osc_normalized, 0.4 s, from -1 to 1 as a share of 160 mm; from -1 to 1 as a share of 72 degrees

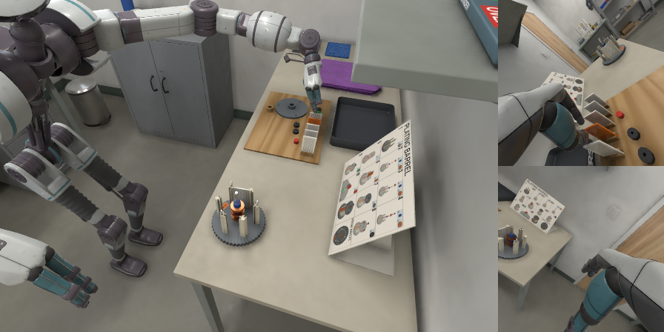R 515 -496 340, 0 0 -100, 100 0 0, 119, tips 21 -14 152, 30 130 154, 6 130 155. L 903 419 154, 30 -14 -94, -20 96 -20, 4, tips 22 -41 153, 24 -76 155, 8 -54 92. Base. Camera 915 -585 844, -20 65 -73, 96 27 -2

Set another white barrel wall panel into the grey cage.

[0.000, 0.000, 0.000, 0.000, 0.000, 0.000, -1.00, 0.000, 0.000, 0.000, 0.000, 0.000, 0.000, 0.000, 0.000, 0.000, 0.038, 0.097, -0.090, 0.004, -0.001, -0.004, 0.94, 0.000, 0.000, 0.000, 0.000, 0.000, 0.000, 0.000, 0.000, 0.000, 0.000, 0.000, 0.000]
